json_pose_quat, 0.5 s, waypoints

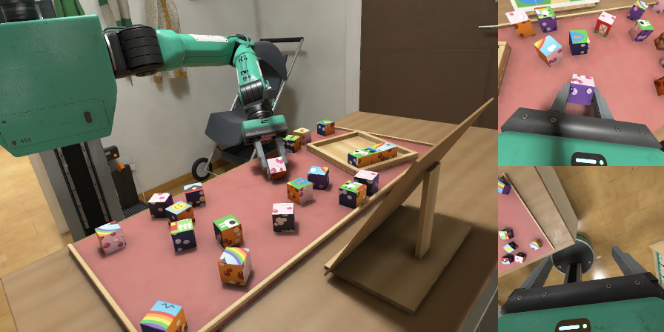R 515 -199 330, 0 0 -100, 0 -100 0, 110. L 410 449 46, 71 -19 -68, -27 -96 -1, 40. Base. Camera 1077 72 385, -83 38 -41, 46 88 -11
{"right": {"position": [0.515, -0.199, 0.330], "rotation": [0.001, 1.000, 0.000, -0.001], "gripper": 0.110}, "left": {"position": [0.410, 0.449, 0.046], "rotation": [0.050, 0.908, -0.125, 0.398], "gripper": 0.040}, "base": [0.000, 0.000, 0.000]}

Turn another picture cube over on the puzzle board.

{"right": {"rotation": [0.000, 1.000, 0.000, -0.001]}, "left": {"position": [0.393, 0.454, 0.030], "rotation": [0.051, 0.910, -0.124, 0.393], "gripper": 0.052}}
